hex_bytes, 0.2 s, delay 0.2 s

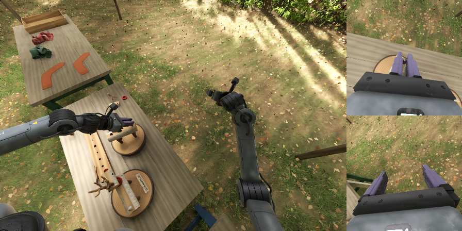R 259 526 453, 6 64 77, 98 13 -18, 94. L -244 588 298, 49 77 42, 65 0 -76, 15. Base. Head 17 60. Camera 1555, 0 87 50, 100 0 0

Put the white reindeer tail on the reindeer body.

8008008008008008000007C67FF845800800800FEA800800800800800
